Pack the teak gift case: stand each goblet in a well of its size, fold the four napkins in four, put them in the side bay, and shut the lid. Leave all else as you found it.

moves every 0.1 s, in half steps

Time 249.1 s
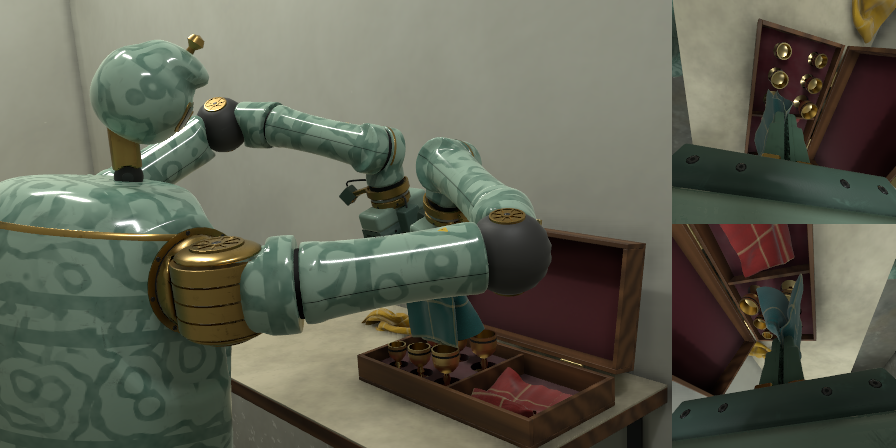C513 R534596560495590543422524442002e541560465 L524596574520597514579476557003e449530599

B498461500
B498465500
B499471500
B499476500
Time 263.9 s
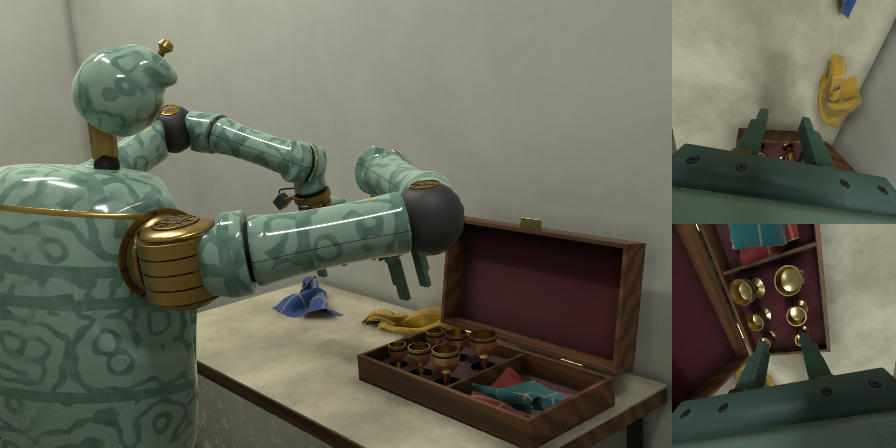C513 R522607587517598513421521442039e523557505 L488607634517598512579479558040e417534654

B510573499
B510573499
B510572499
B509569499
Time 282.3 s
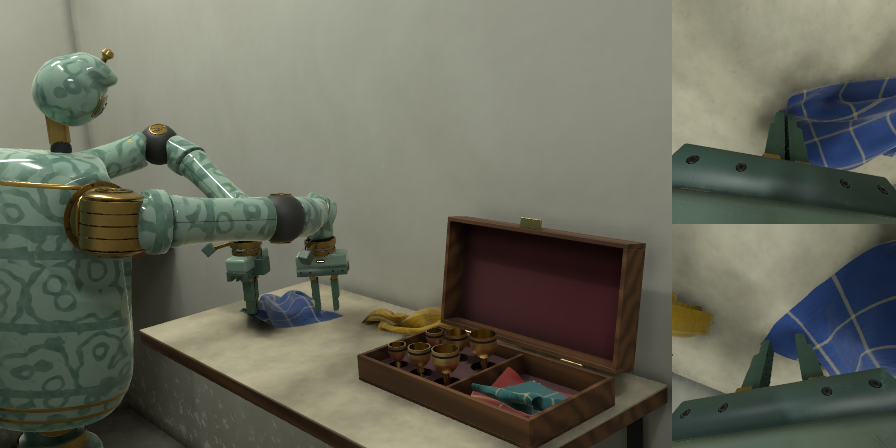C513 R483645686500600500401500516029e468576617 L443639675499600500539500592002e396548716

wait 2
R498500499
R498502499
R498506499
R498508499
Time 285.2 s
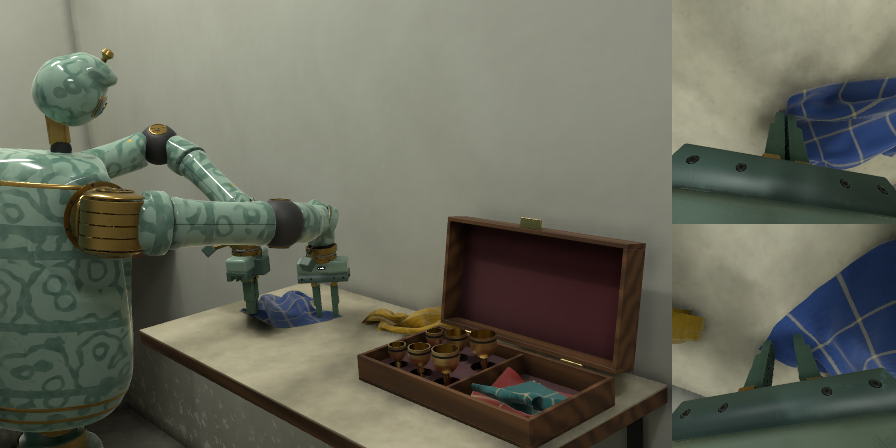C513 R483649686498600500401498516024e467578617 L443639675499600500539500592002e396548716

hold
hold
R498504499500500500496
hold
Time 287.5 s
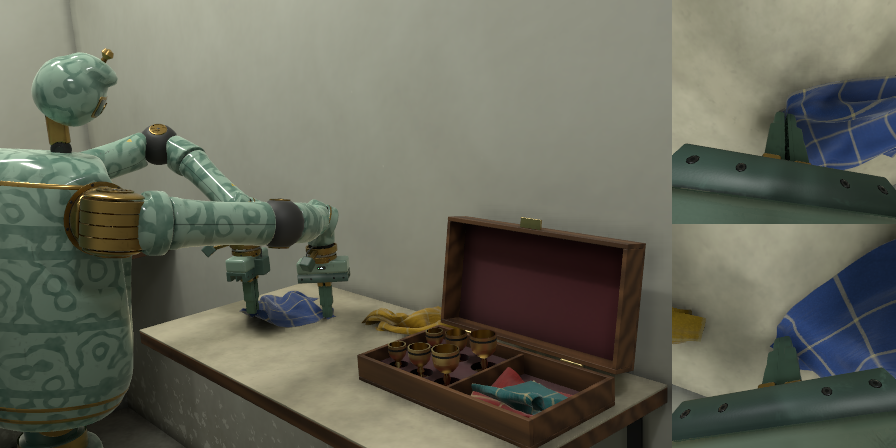C513 R483649686499600500401499516000e467578617 L443639675499600500539500592002e396548716

R498488499498500499510
R496484500
R489484499501500498515
R485486499
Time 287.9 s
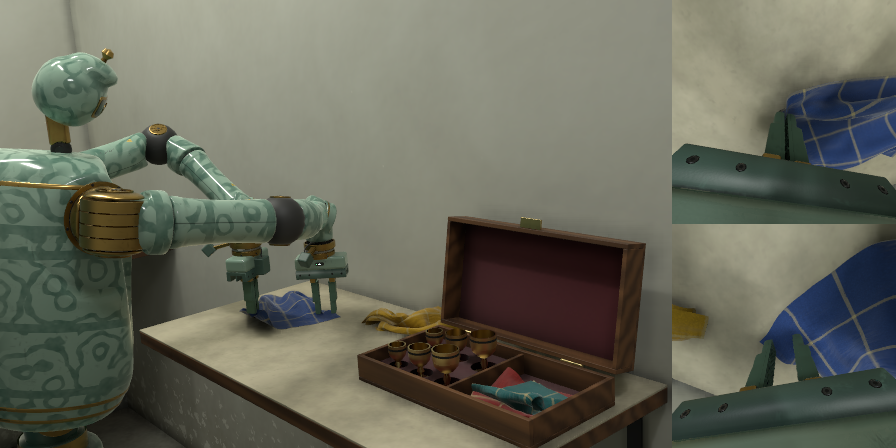C513 R482646686499600499401499516023e468577617 L443639675499600500539500592002e396548716

R482490500500500500512
R481494502
R483494503500500500504
R488496501
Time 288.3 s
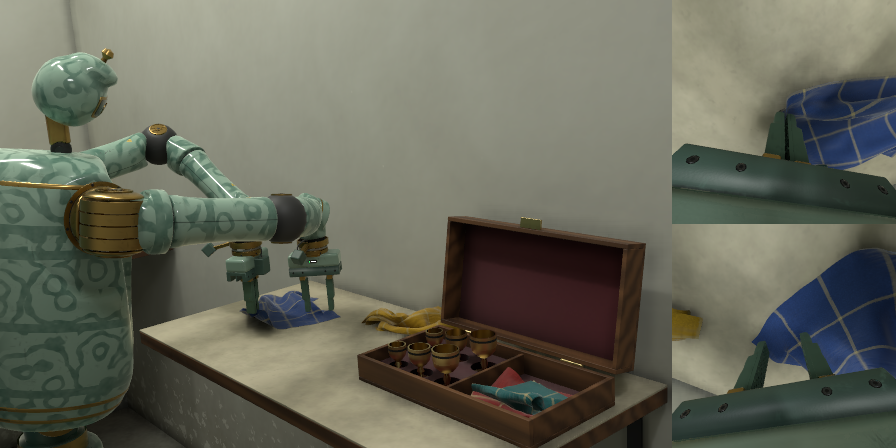C513 R478644686500600500401500516041e468576616 L443639675499600500539500592002e396548716

R494498499
hold
R498498499
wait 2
R500500500
R503502499
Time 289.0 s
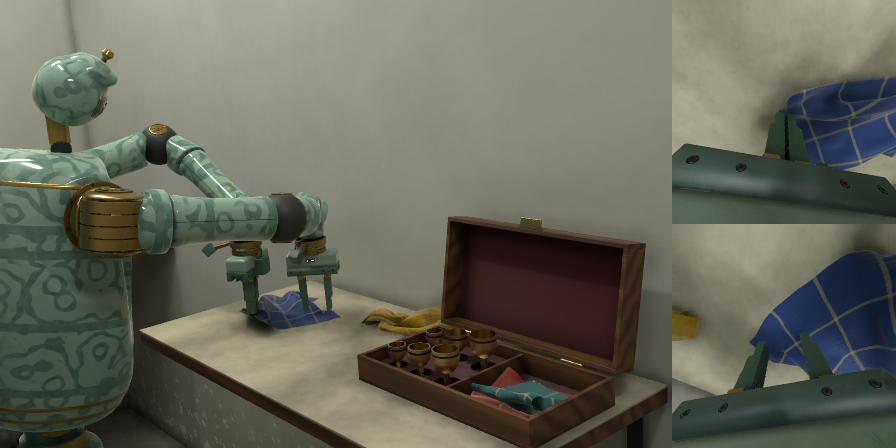C513 R478644686500600500401500516041e468576616 L443639675499600500539500592002e396548716

R504506497
R506508496
R507510495502500501500
R507508495
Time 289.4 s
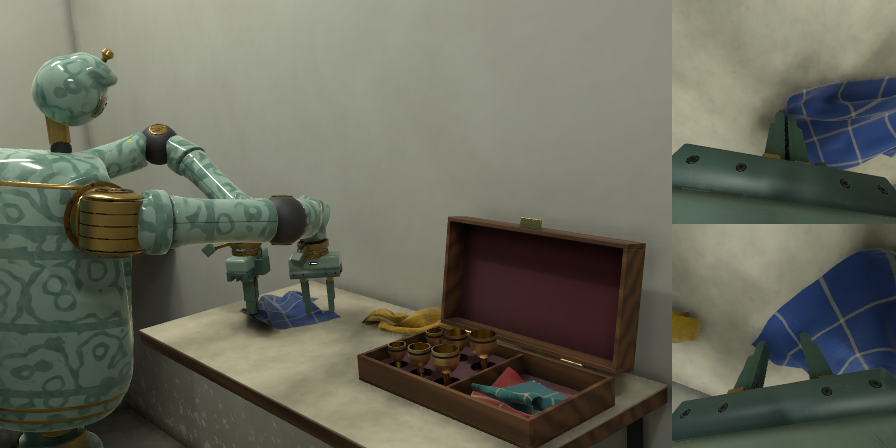C513 R479646686499600500401499516041e468577615 L443639675499600500539500592002e396548716

R506506496
R504504497
hold
hold
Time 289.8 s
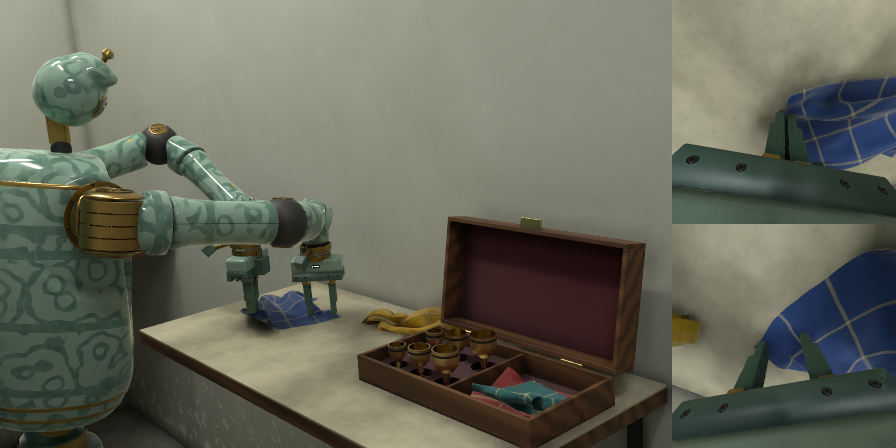C513 R480647685499600501401499516041e469578615 L443639675499600500539500592002e396548716

hold
R500502500
R500506500
R498508499
R498508499
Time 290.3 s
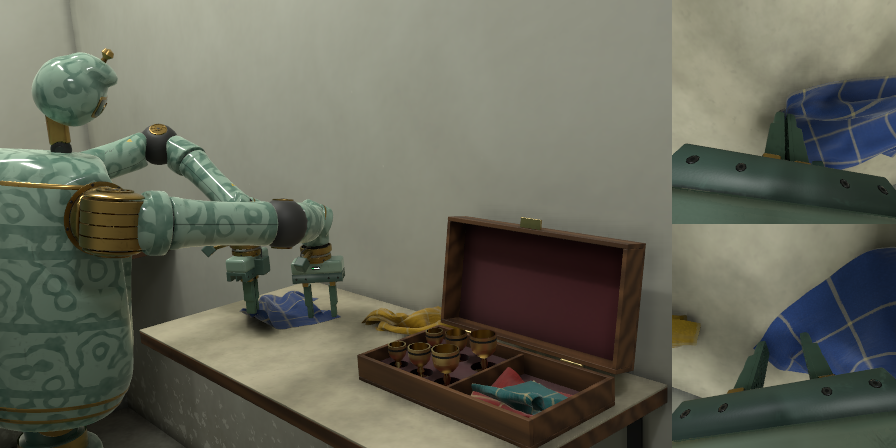C513 R480648685499600501401499516041e468578615 L443639675499600500539500592002e396548716

R498506499500500500497
R498508499
R500506500
hold
hold
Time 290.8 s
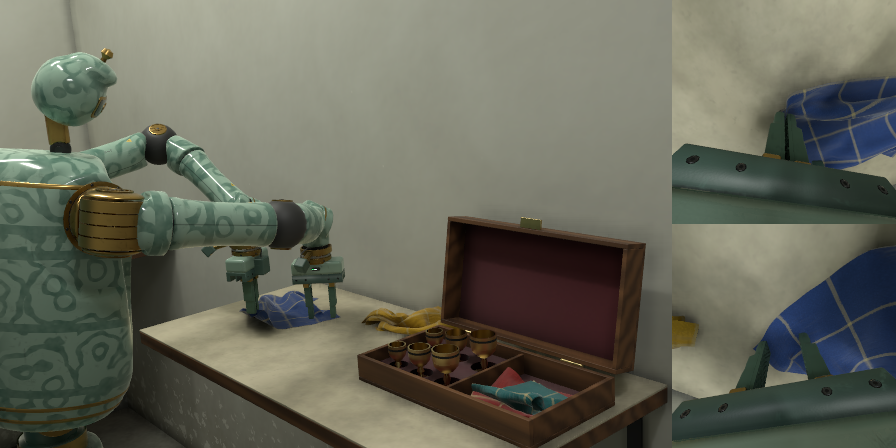C513 R480649685499600501401499516038e468579615 L443639675499600500539500592002e396548716

hold
R501506498500500500503
hold
hold
R500504500498500499497
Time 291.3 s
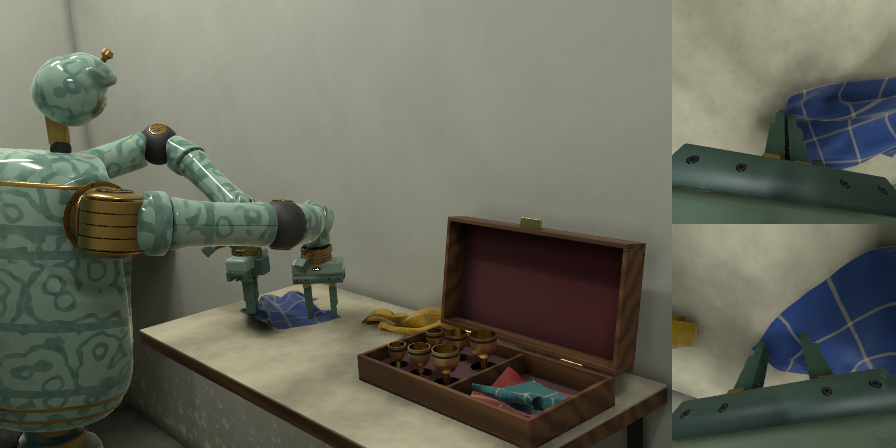C513 R480649685498600501401498516041e468579615 L443639675499600500539500592002e396548716

hold
hold
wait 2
R498506499
R498506499500500500497
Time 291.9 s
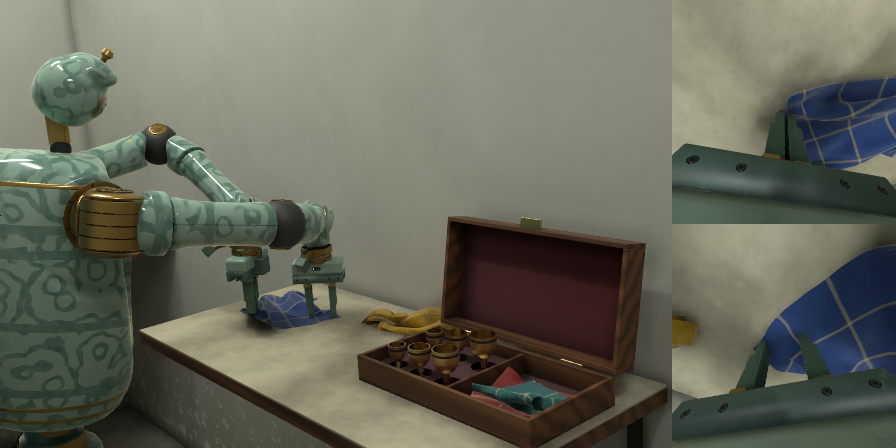C513 R480649685498600500401498516038e468579616 L443639675499600500539500592002e396548716

hold
R501504498
hold
R500506500500500500496
hold
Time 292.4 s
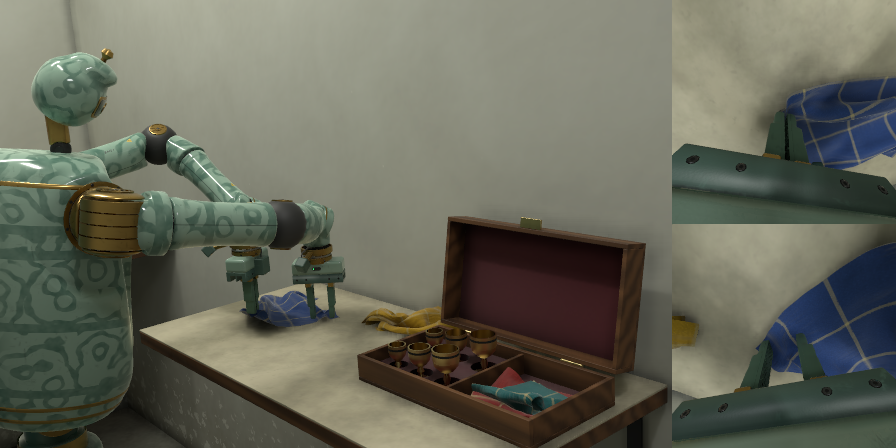C513 R480649685498600500401498516031e468579616 L443639675499600500539500592002e396548716

hold
R498504499
R499506497500500500496
hold
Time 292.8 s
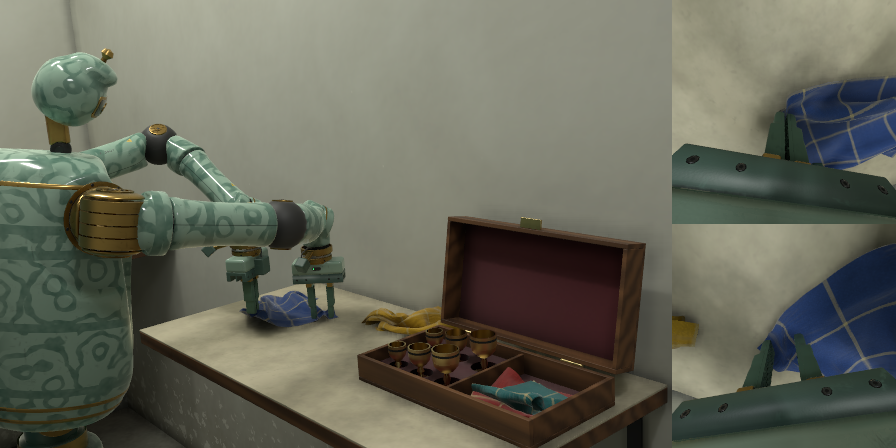C513 R480649685498600501401498516027e468579615 L443639675499600500539500592002e396548716

hold
R498504499
hold
hold
hold
R498506499
R499506497500498500496
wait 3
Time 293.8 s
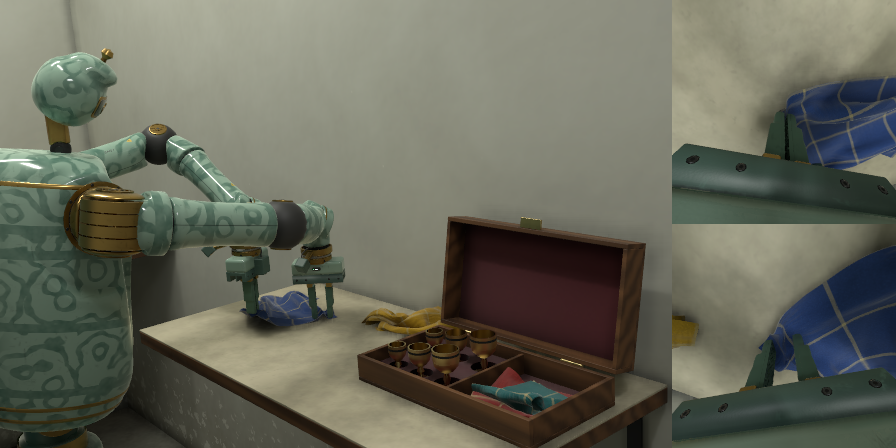C513 R480649685498600501401498515024e468579615 L443639675499600500539500592002e396548716

R498506499498500499496
hold
hold
R500506500500500500500
hold
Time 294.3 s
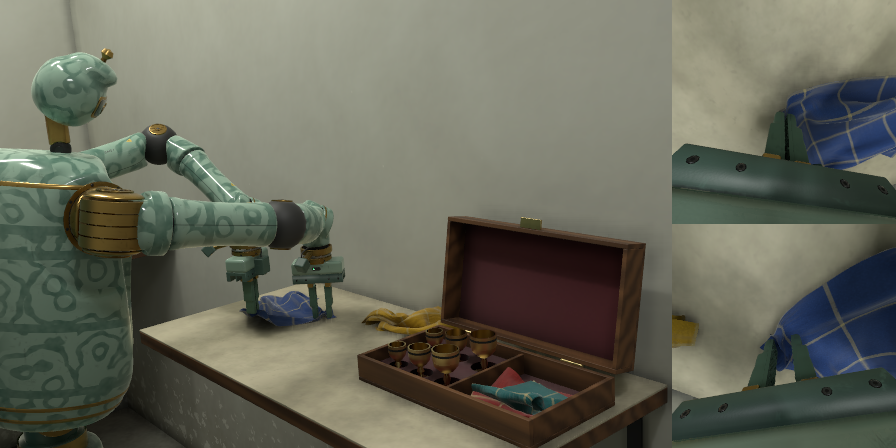C513 R480649685499600500401498516020e468579616 L443639675500600500539500592002e396548716

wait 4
R499506497500500500496
hold
hold
hold
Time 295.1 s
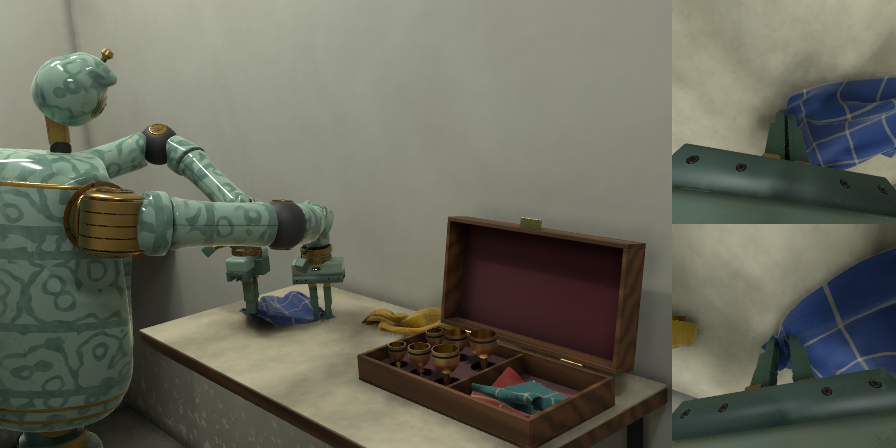C513 R480649685498600501401498516016e468579615 L443639675500600500539500592002e396548716

R500504500500500500497
hold
R498506499
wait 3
R498506499500500500493
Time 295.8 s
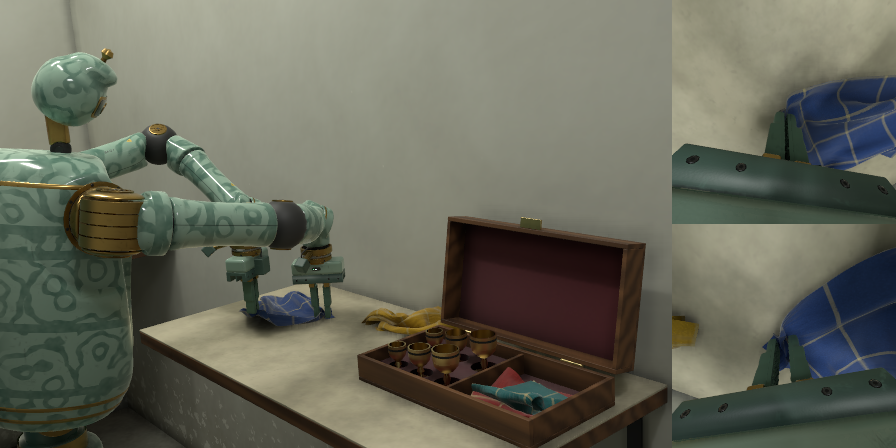C513 R480649685499600501401498516013e468579615 L443639675500600500539500592002e396548716

R498504499500500500493
R499504497500500500494
R501506498
hold
hold
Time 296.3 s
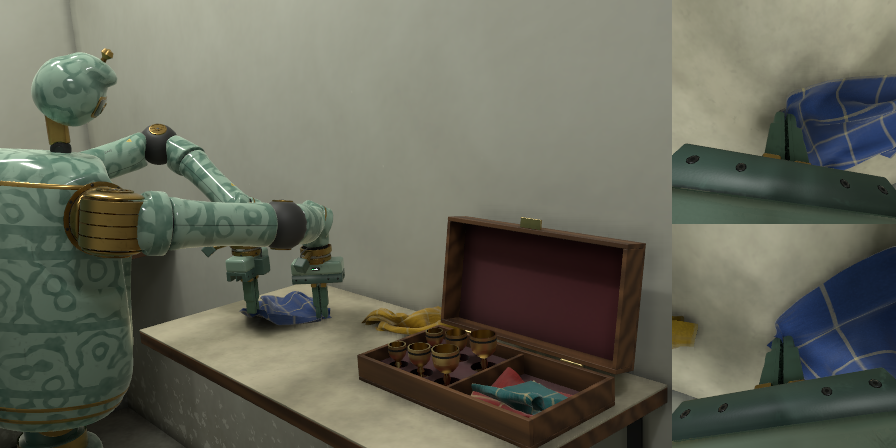C513 R480649685498600501401498516002e468579615 L443639675500600500539500592002e396548716

R501504498
hold
R501506498
hold
hold
hold
R501504498
hold
R501506498
hold
hold
hold
R501504498
hold
hold
R501506498
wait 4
R501504498
hold
hold
R501506498
hold
hold
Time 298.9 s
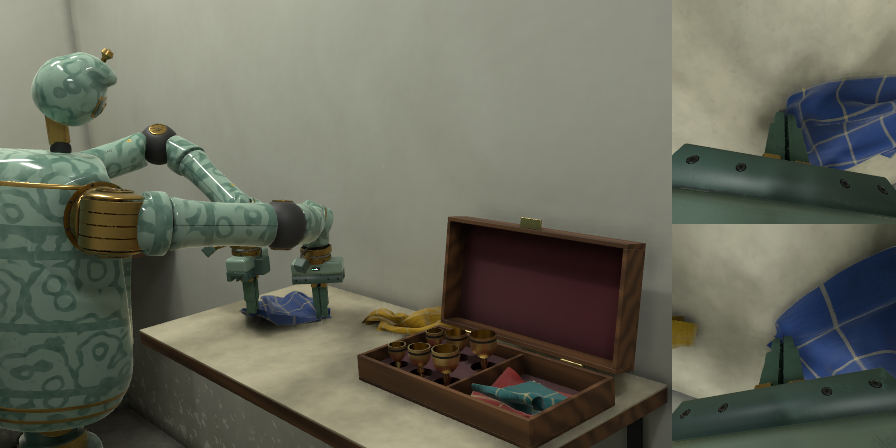C513 R480649685498600501401498516002e468579615 L443639675500600500539500592002e396548716

hold
R501504498
hold
R501506498
hold
hold
R501504498
hold
R501506498
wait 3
R501504498
hold
R501506498
hold
hold
R501504498
hold
R501506498
hold
hold
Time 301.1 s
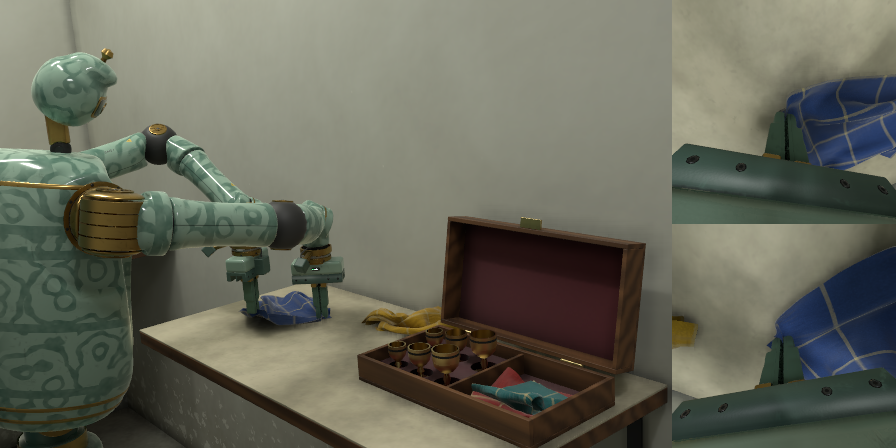C513 R480649685498600501401498516002e468579615 L443639675500600500539500592002e396548716

R501502498 L498498499
R501496498 L499494497
R499486497 L499488493500498500500
R497474496499498497500 L498482490500496500500
R497464496 L499478488500494500500
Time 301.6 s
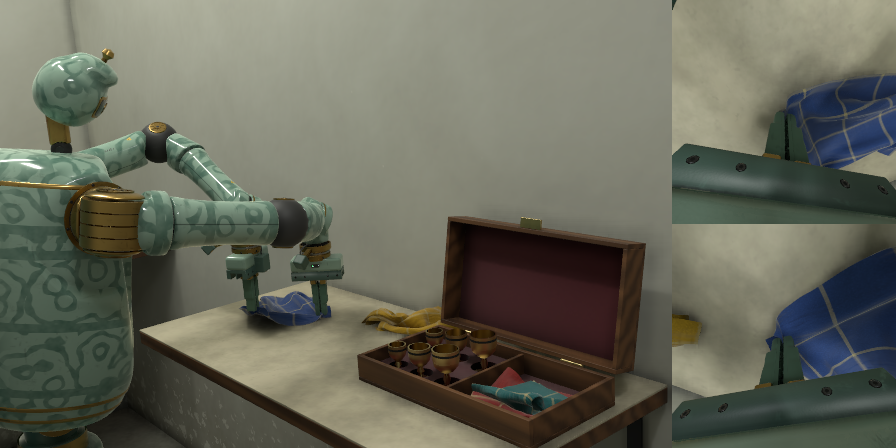C513 R479646685499600500401499515002e469577615 L443637674500600500538500592002e396546715

R498462495 L502476487500494500500
R496460495 L503476486500494500500
R496460494498498499500 L501476485499494502500
R496458494 L501474485500494500500
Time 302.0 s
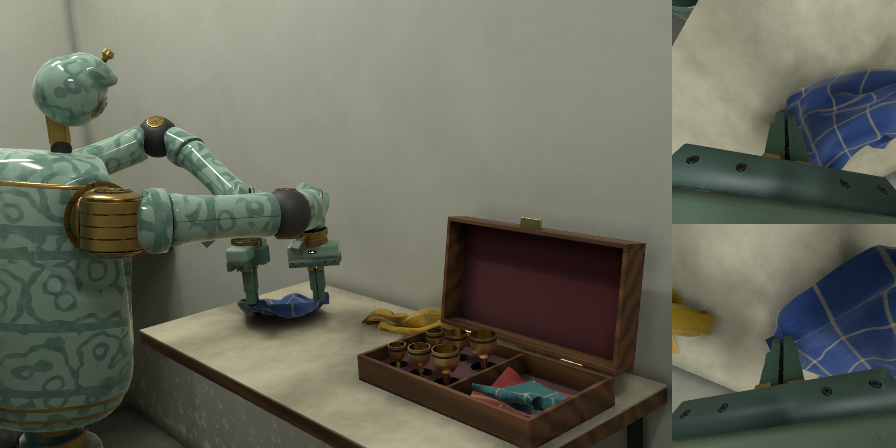C513 R479639684500600500401500515002e471573613 L444632671500600500534500594002e396543713

R497460492 L504472484500494500500
R497460492 L504470479500492500500
R498462490 L505466478500492500500
R499460488 L505466478500492500500
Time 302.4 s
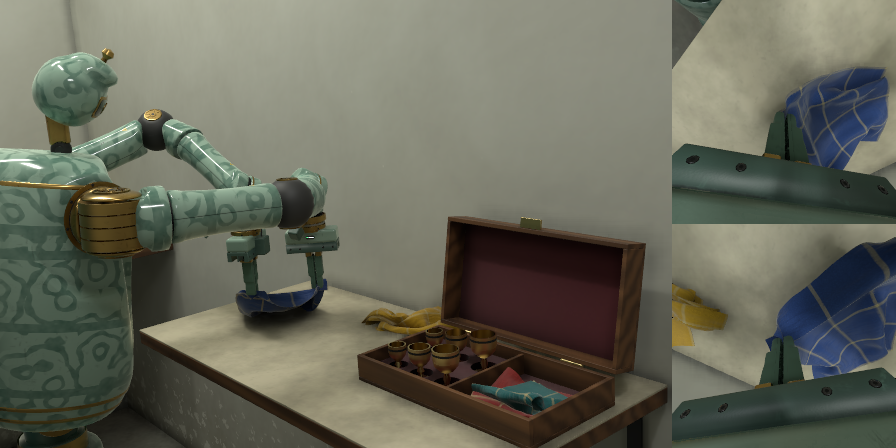C513 R479630683500600500401500514002e473568611 L445626668500600500530500596002e396538710

R502460487 L506466479500492500500
R502460487 L505468478500490500500
R500462487 L505468478500492500500
R500462487 L505468478500492500500
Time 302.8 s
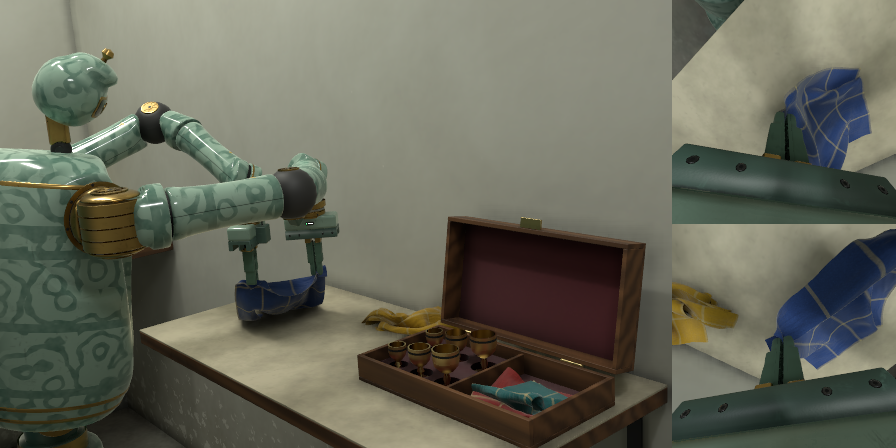C513 R479621680500600500401500514002e474563608 L446619663499600500523500597002e397534707

R499462488 L505466478500490500500
R502462487 L505466478500490500500
R502462487 L505468478500492500500
R502462487 L506468479500494500500
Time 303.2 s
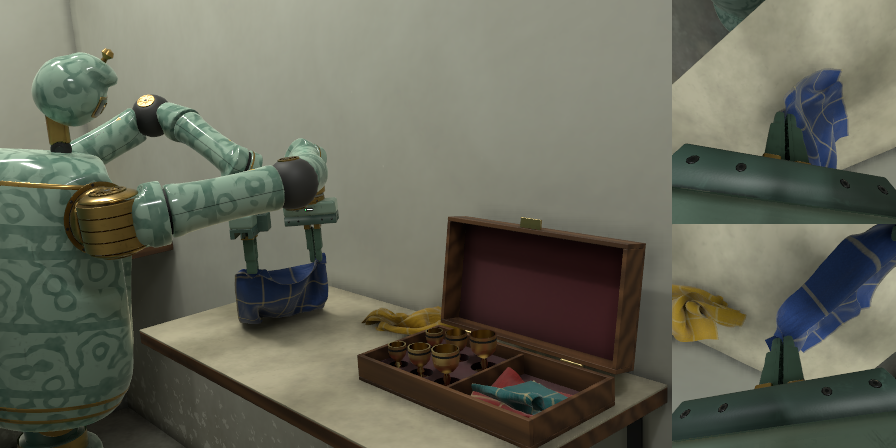C513 R480613677500600500401500514002e475558605 L448612658499600500517500599002e397530702

R502462487 L506466479500494500500
R503464486 L506466480
R506464485 L506466480
R506464485 L506466479
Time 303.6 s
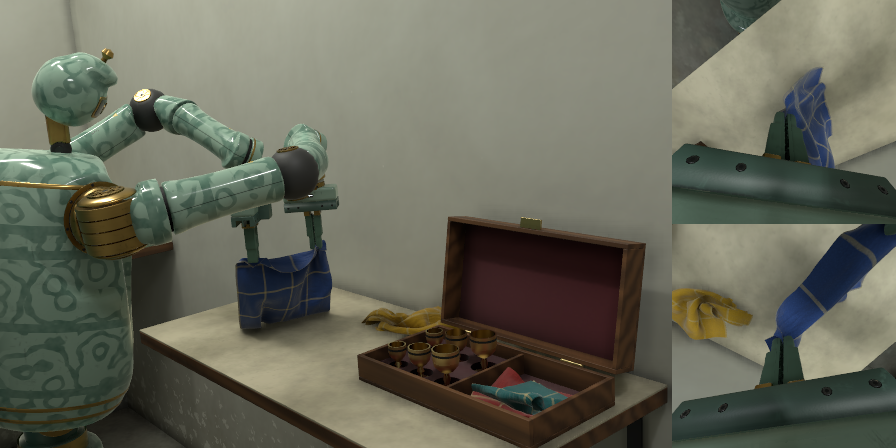C513 R481605675500600500401500514002e476553603 L449605654499600500514500599002e397527699

R505466487 L508464480
R506464485 L507464481e503498490
R506466485 L507466481e507508495
R505464487 L507466481e506510496
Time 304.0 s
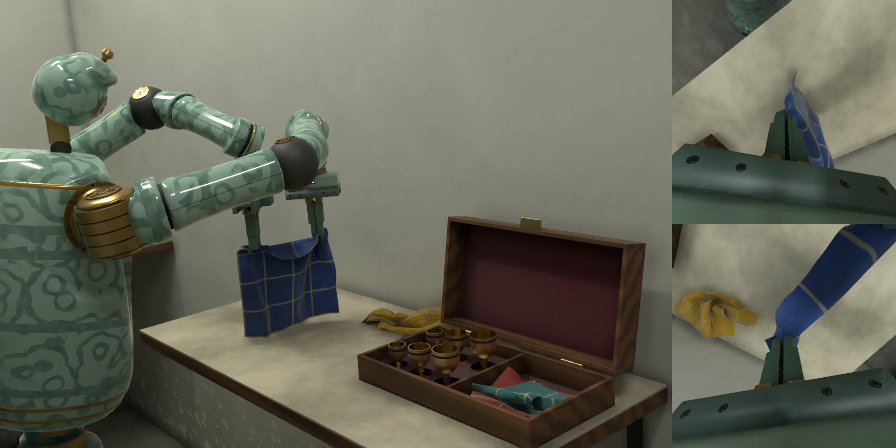C513 R482598672500600500401500514002e476549600 L451597650499600500514500599002e398526696

R505466487 L507466481e505504491
R505468487 L506468483e504504493
R505474487 L506474485e504504493
R502480492 L504482488e505506494
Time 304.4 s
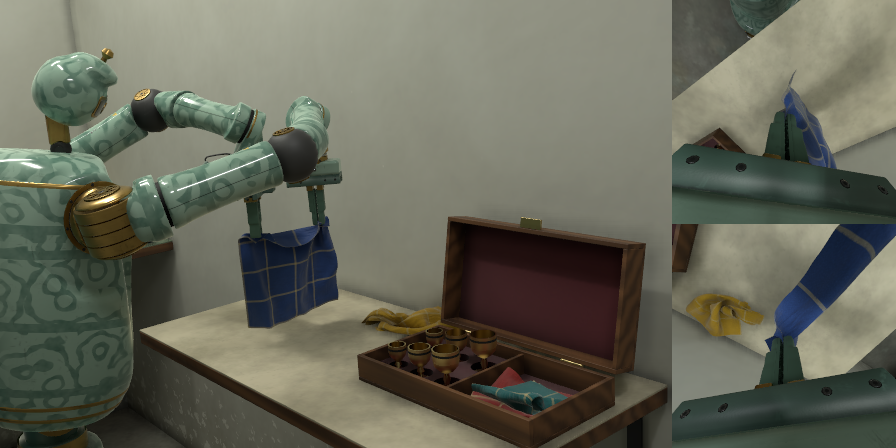C513 R483591669500600500401500514002e476545598 L453590646499600500514500599002e399527694

R500488496 L501490494e502502496
hold
L498498499
hold
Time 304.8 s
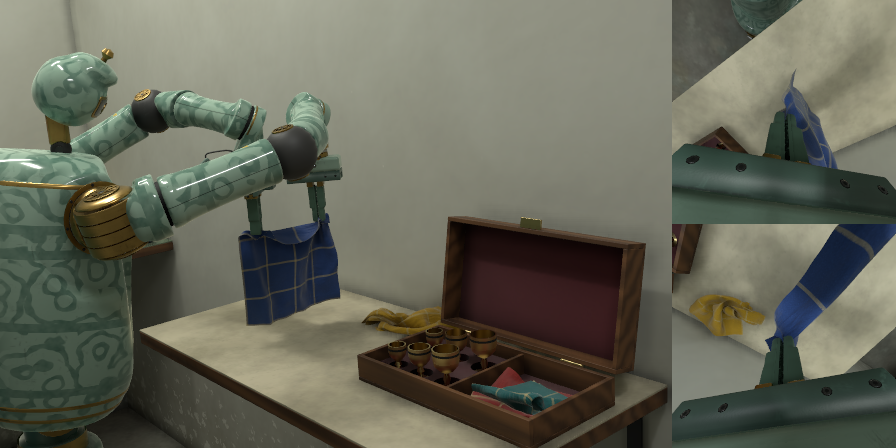C513 R483590668500600500401500514002e476544597 L453589645499600500514500599002e399527693

hold
hold
hold
hold
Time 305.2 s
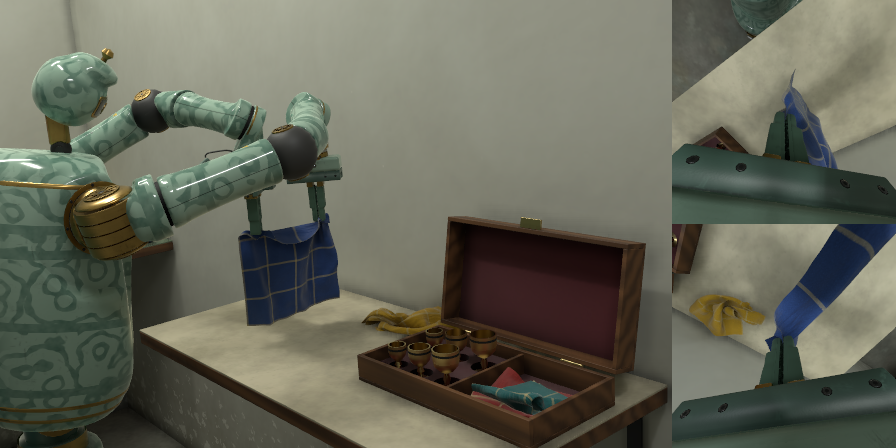C513 R483590668500600500401500514002e476544597 L453589645499600500514500599002e399527693

hold
hold
hold
hold
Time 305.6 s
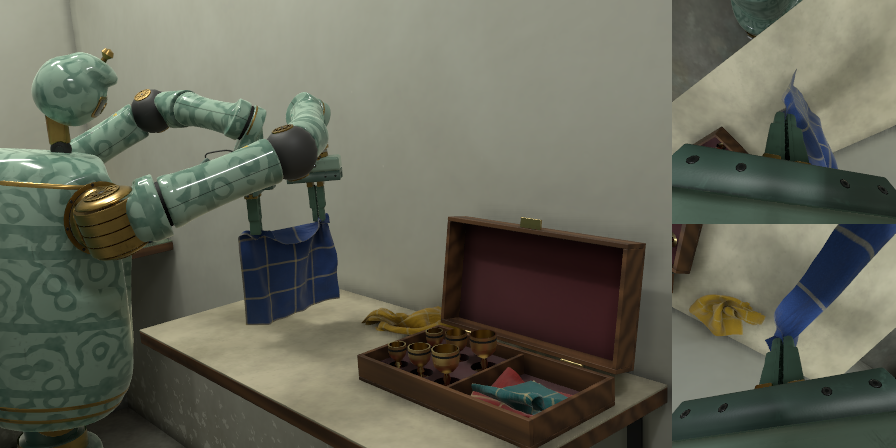C513 R483590668500600500401500514002e476544597 L453589645499600500514500599002e399527693

hold
hold
hold
hold
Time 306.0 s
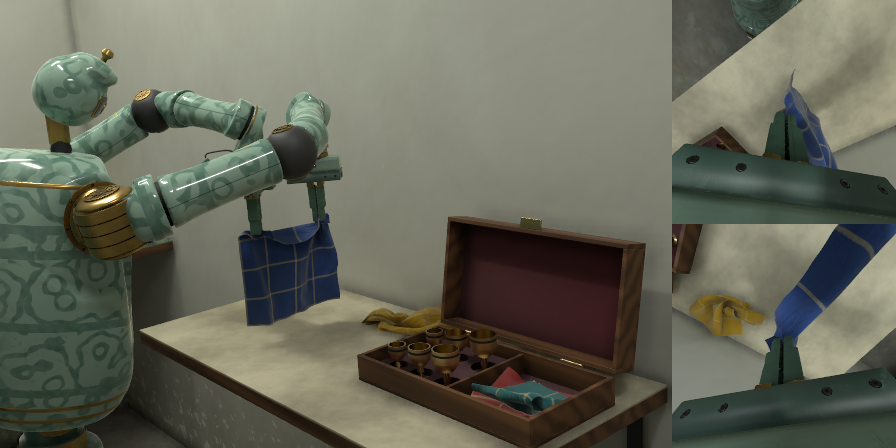C513 R483590668500600500401500514002e476544597 L453589645499600500514500599002e399527693

hold
hold
hold
hold
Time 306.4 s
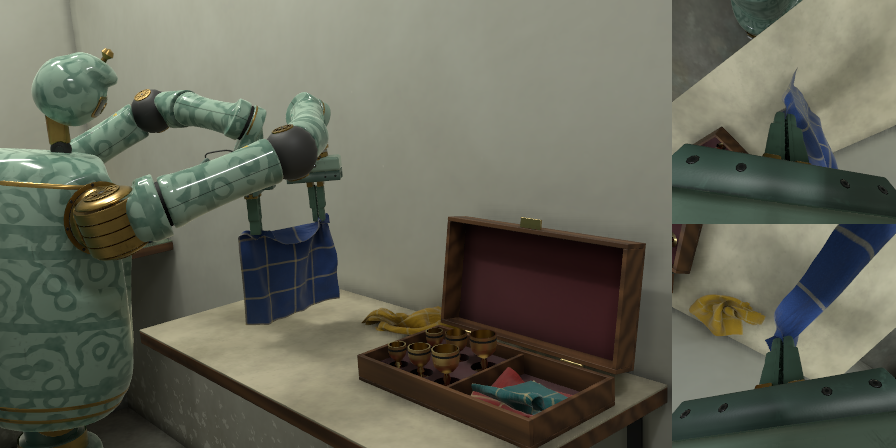C513 R483590668500600500401500514002e476544597 L453589645499600500514500599002e399527693

hold
hold
hold
hold
hold
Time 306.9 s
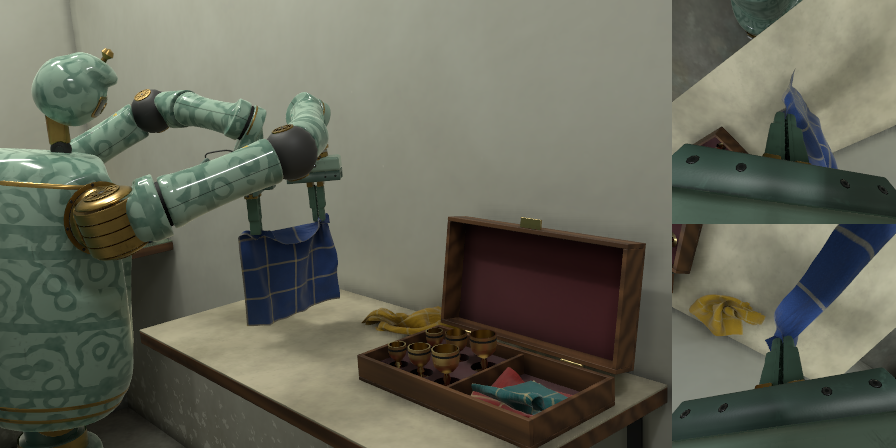C513 R483590668500600500401500514002e476544597 L453589645499600500514500599002e399527693

hold
hold
hold
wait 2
R498502499501500498500 L498502499
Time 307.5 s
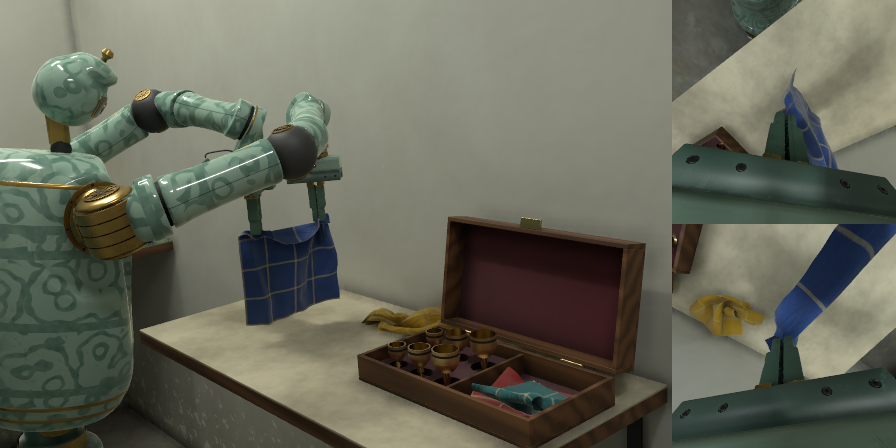C513 R483590668500600500401500514002e476544597 L453589645499600500514500599002e399527693

R497504501 L497506501
R495510502502500496500 L494512504
R491516504505500496500 L493518505
R490520506505502494500 L490522506499498497500
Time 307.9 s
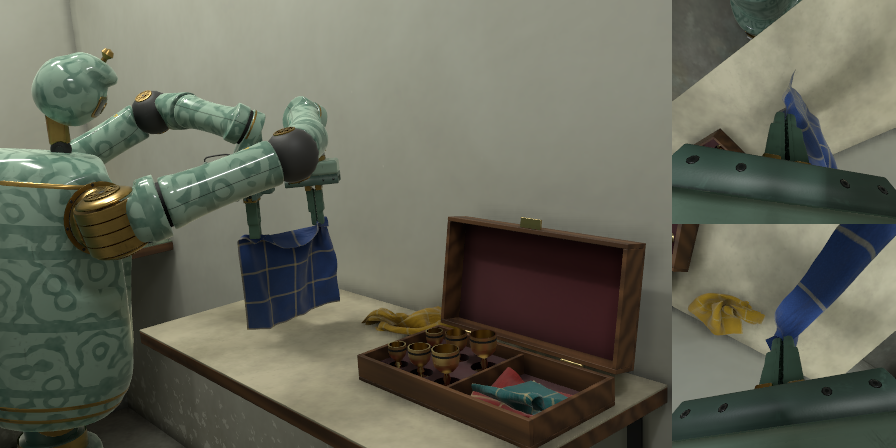C513 R482592669502600501401502514002e477545596 L452592646499600500514500599002e399528695

R489522508 L489524508
R486522513502500496500 L486524513
R485522517 L485522517
R486520518 L486522518
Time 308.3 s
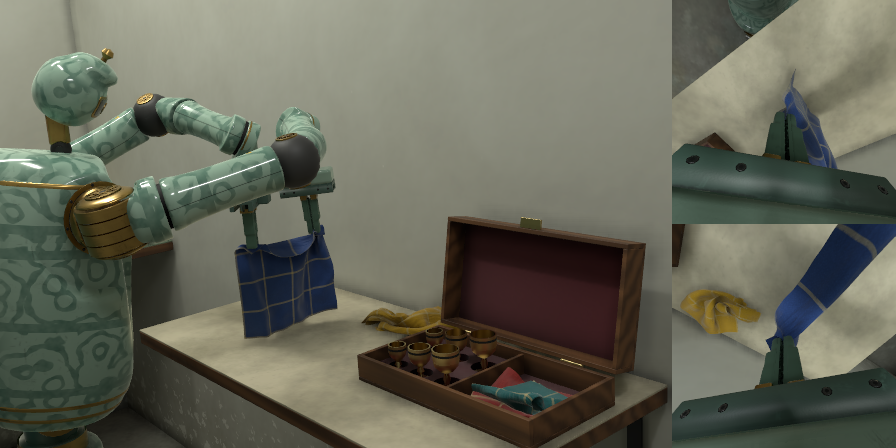C513 R480597671505600503401504514002e477548598 L449597649501600500514500599002e398530699

R486520518 L486520520
R484520519 L484520519
R484520519 L484520519
R484518519 L485520517
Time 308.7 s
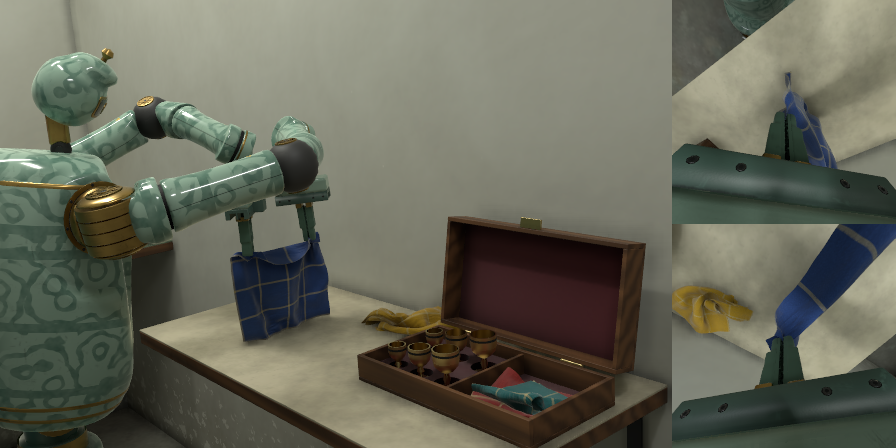C513 R477602676505600503401504514002e476550602 L446602653501600500514500599002e397532704

R486520518 L486518518
R486520518 L486518520
R484520519 L486520520
R484518519 L484520519
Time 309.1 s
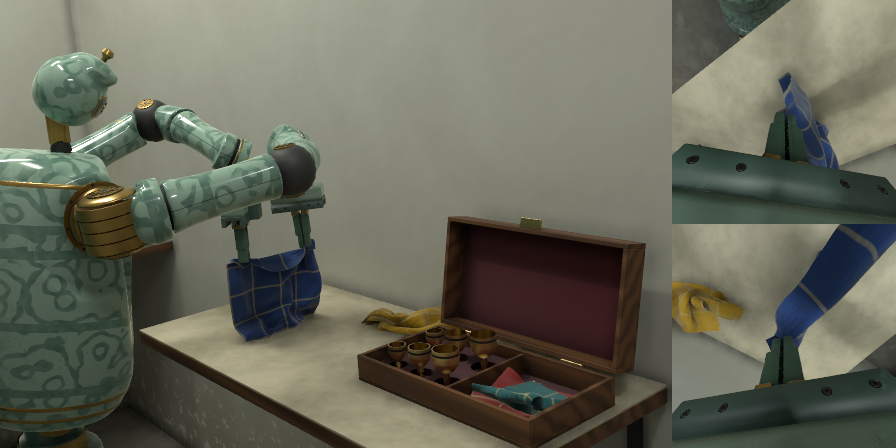C513 R474606679505600503401504514002e474553606 L444606657501600500514500599002e395534709

R486518520 L485520517
R486520518 L485520517
R484520519 L486520520
R486520520 L486520520
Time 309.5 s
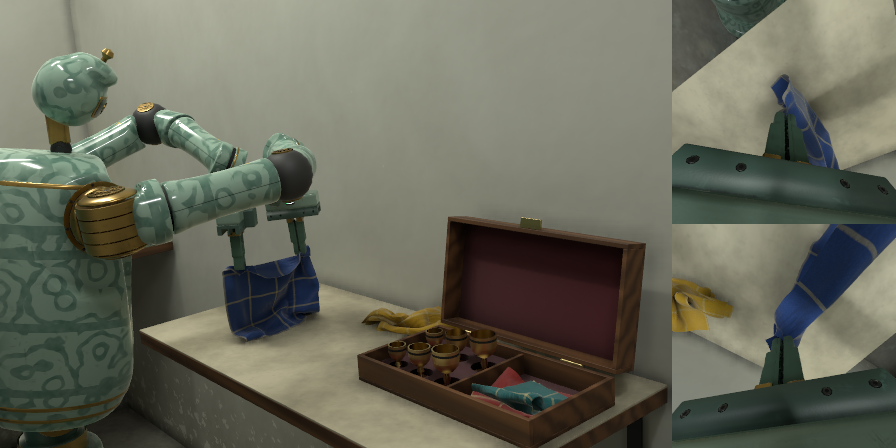C513 R471611684505600503401504514002e473556610 L440611661501600500514500599002e393536713

R486520518 L485520517
R485520517 L485520517
R485518517 L486520518
R486520520 L484520519
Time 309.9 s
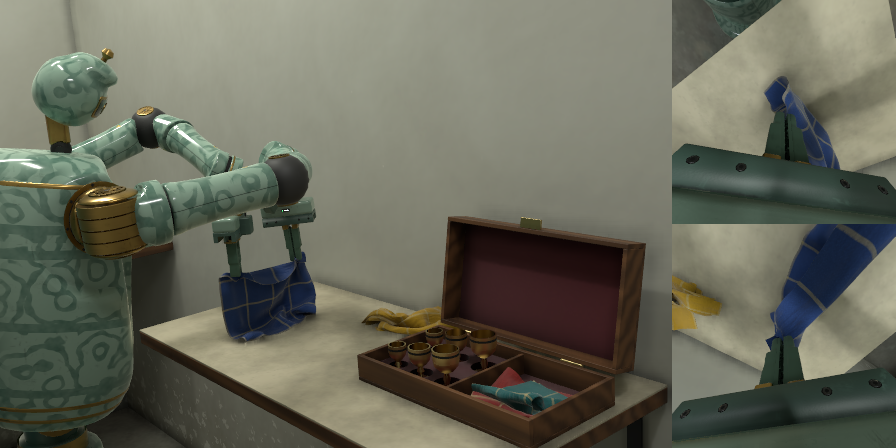C513 R468615688505600503401504514002e471558614 L438615665501600500514500599002e392538717

R486520520 L484520519
R485520517 L486518520
R485518517 L486520518
R484520519 L484520519
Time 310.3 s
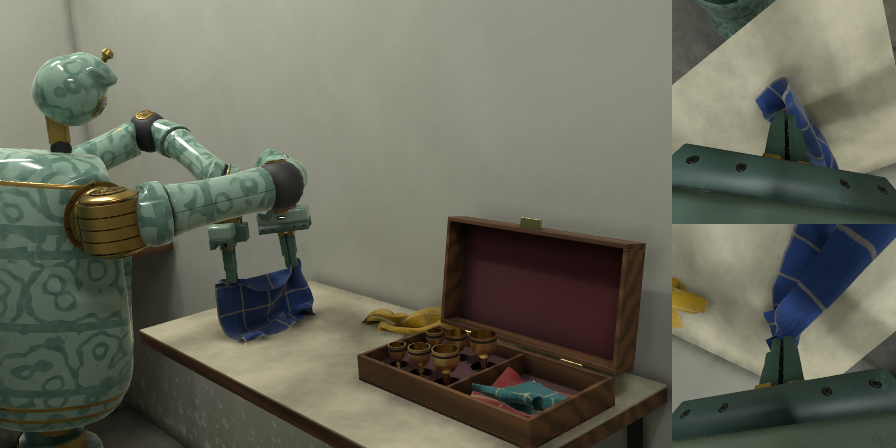C513 R465620692505600503401504514002e468561618 L434620669501600500514500599002e389541721

R486520520 L484520519
R486518520 L484518519
R483516520 L484518519
R483516520 L485516521
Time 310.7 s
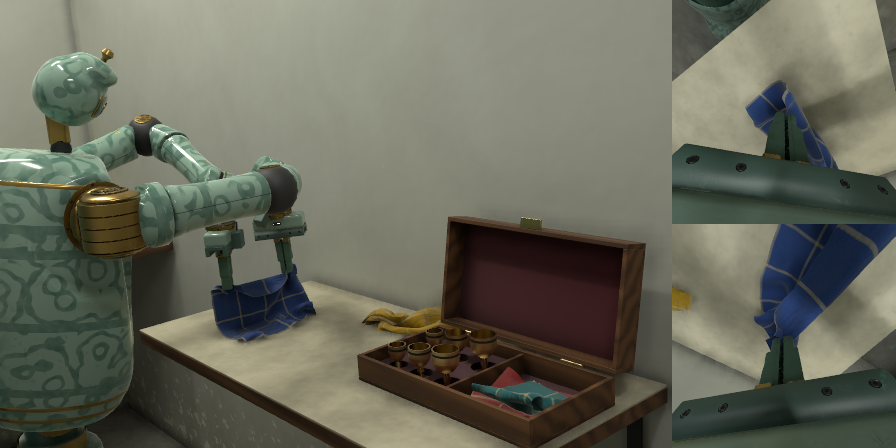C513 R462624696504600502401504515002e465564623 L431624673501600500514500599002e387543725

R483514520 L482514522
R486512520503500499500 L484512519
R486510518 L486510515
R490506511 L490506511
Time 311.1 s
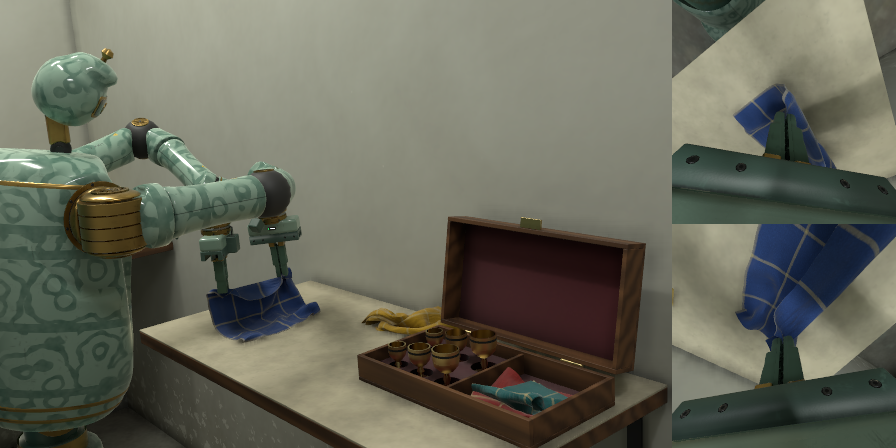C513 R459627700505600503401504515002e461566626 L428627677501600500514500599002e383545728

R492504507 L494504508
hold
hold
hold
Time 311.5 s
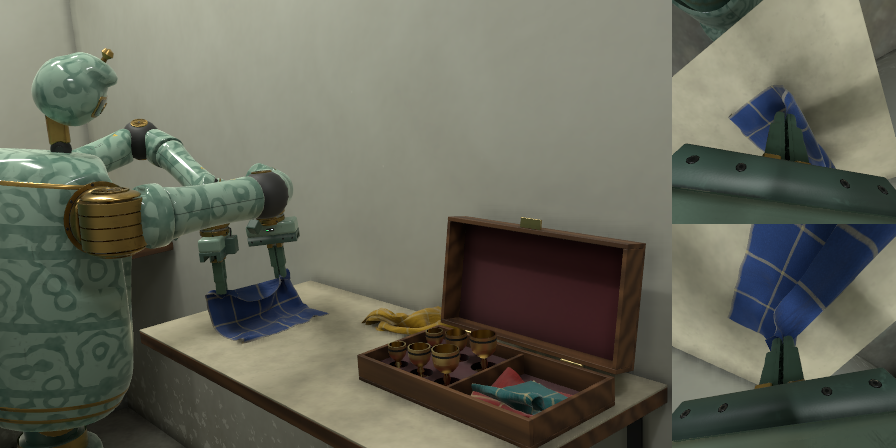C513 R458628701505600503401504515002e460566627 L427628678501600500514500599002e383545729

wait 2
R501500498 L501500498
R504502497499498502500 L504500497
R505504496 L506502492502498501500
R505504494497498501500 L510504489
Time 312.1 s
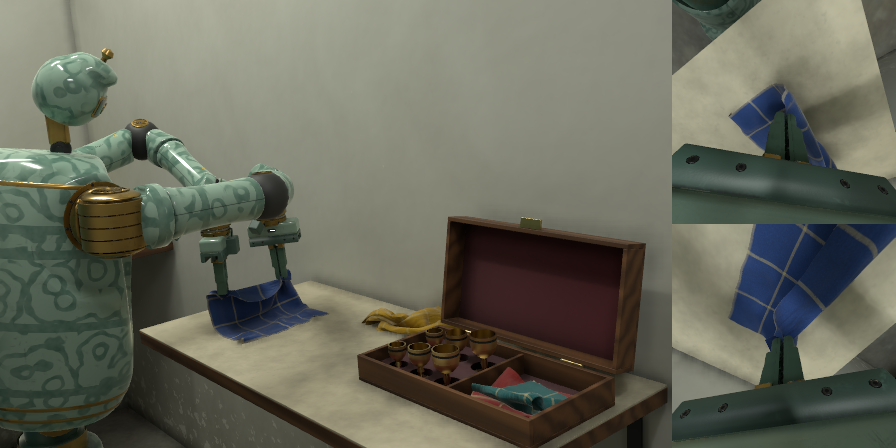C513 R458628701504600503401503514002e461567627 L428628678500600500513500599002e384545728

R508506493 L514506487500498500500
R508508493499496502500 L514508487500498500500
R511510492499496502500 L515508488500496500500
R509510491499496502500 L516508486500496500500
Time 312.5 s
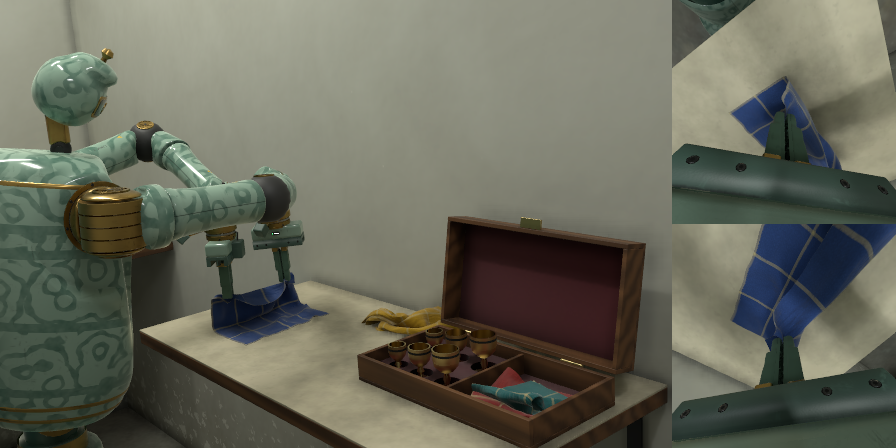C513 R460630699503600502401503511002e461568626 L431630675500600500511500599002e387547725

R509510491499496502500 L514510485500496500500
R509512491 L514512487
R511512492499498502500 L513512488501496498500
R508512493497496501500 L513512488
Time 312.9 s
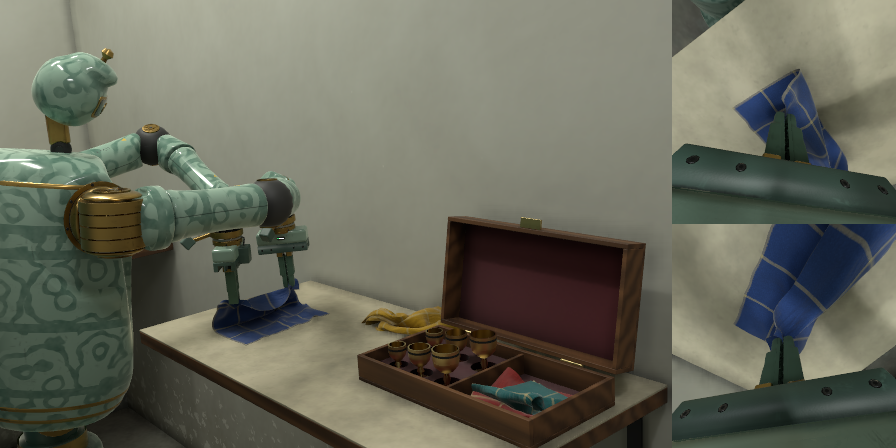C513 R463633698502600501400501509002e462570625 L434632672500600501509499600002e391548722

R508510493497496501500 L513512488500496500500
R508512493499496502500 L513512488
R511512492499498502500 L513514488500496500500
R509512491499498502500 L513514488
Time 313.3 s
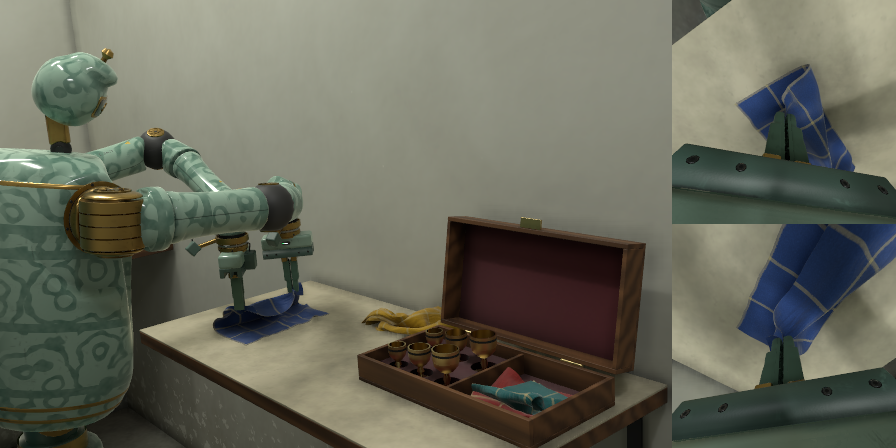C513 R465636696500600500400500506002e463572624 L437635670499600501507499600002e394551719

R508512493499496502500 L512514490498496499500
R508514493 L512514490
R508514493500498500500 L512514490501496498500
R509514491500498500500 L513514488
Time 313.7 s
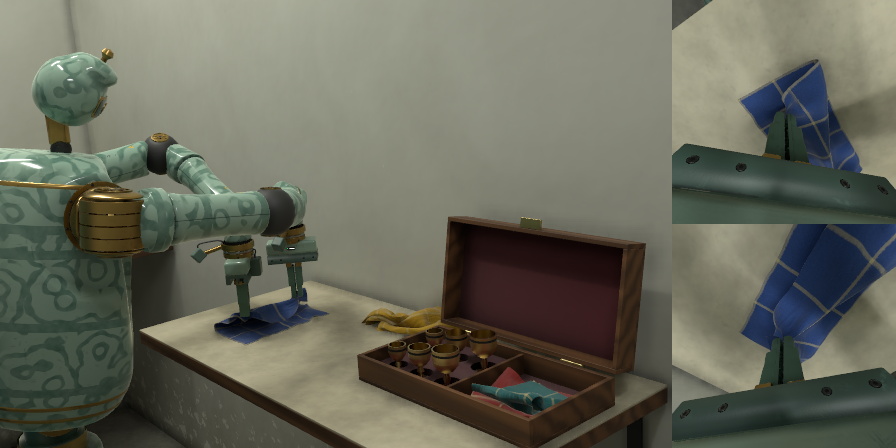C513 R466638695499600500400499505002e463574623 L440638668500600500505500600002e396553717

R509514491500496500500 L513516488500498500500
R509514491 L512516490500498500500
R508514493 L509516491500496500500
R506514492500498500500 L509516491
